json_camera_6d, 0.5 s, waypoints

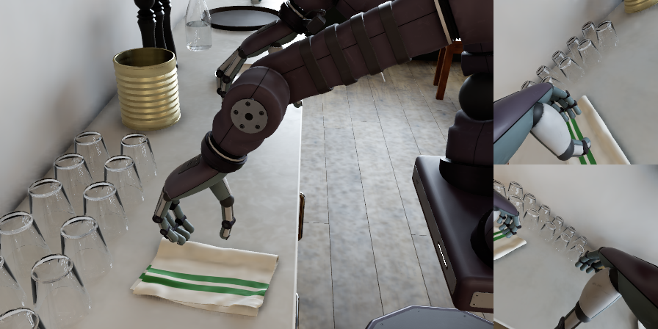R 28 -120 908, 0 86 52, -99 -5 10, 114, tips 15 -24 137, 21 109 141, 4 109 141, -13 110 136, -28 111 118. L -65 103 766, 11 86 49, 96 4 -28, 46, tips 15 -12 139, 21 -72 141, 4 -73 140, -13 -73 136, -28 -76 121. Camera 554, 0 -86 -52
{"right": {"position": [0.028, -0.120, 0.908], "rotation": [-0.111, 0.515, -0.850, -0.994, -0.055, 0.097], "gripper": 0.114, "thumb": [0.015, -0.024, 0.137], "index": [0.021, 0.109, 0.141], "middle": [0.004, 0.109, 0.141], "ring": [-0.013, 0.110, 0.136], "little": [-0.028, 0.111, 0.118]}, "left": {"position": [-0.065, 0.103, 0.766], "rotation": [0.261, -0.502, 0.824, 0.959, 0.041, -0.279], "gripper": 0.046, "thumb": [0.015, -0.012, 0.139], "index": [0.021, -0.072, 0.141], "middle": [0.004, -0.073, 0.140], "ring": [-0.013, -0.073, 0.136], "little": [-0.028, -0.076, 0.121]}}

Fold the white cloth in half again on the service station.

{"right": {"position": [0.028, -0.120, 0.908], "rotation": [-0.111, 0.514, -0.851, -0.994, -0.056, 0.096], "gripper": 0.114, "thumb": [0.015, -0.024, 0.137], "index": [0.021, 0.109, 0.141], "middle": [0.004, 0.109, 0.141], "ring": [-0.013, 0.110, 0.136], "little": [-0.028, 0.111, 0.118]}, "left": {"position": [-0.069, 0.152, 0.763], "rotation": [0.248, -0.499, 0.830, 0.969, 0.125, -0.214], "gripper": 0.046, "thumb": [0.015, -0.011, 0.139], "index": [0.021, -0.072, 0.141], "middle": [0.004, -0.073, 0.140], "ring": [-0.013, -0.073, 0.136], "little": [-0.028, -0.076, 0.121]}}
